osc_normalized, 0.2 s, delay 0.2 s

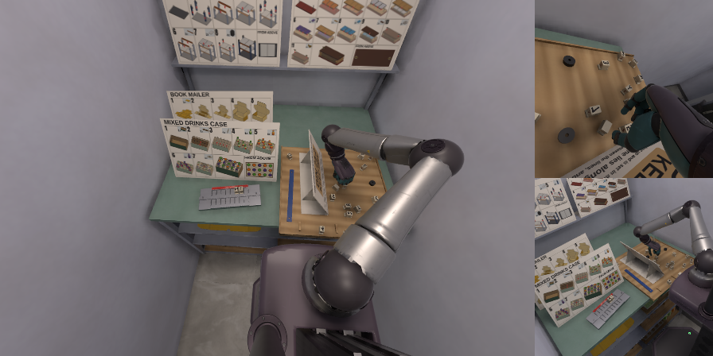R 497 -154 95, 0 1 -100, -72 -69 0, 19, tips 15 23 124, 15 71 126, 7 43 74, -10 40 66, -22 39 60. Base. Head 3 57. Camera 13 156 843, 54 3 -84, 5 -100 0

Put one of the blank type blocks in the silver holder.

[-0.001, 0.001, -0.006, 0.001, -0.005, -0.007, 0.60, 0.000, 0.000, 0.000, 0.000, 0.000, 0.000, 0.000, 0.000, 0.000, 0.000, 0.000, 0.000, 0.000, 0.000, 0.000, 0.000, 0.000, 0.000, 0.000, 0.000]
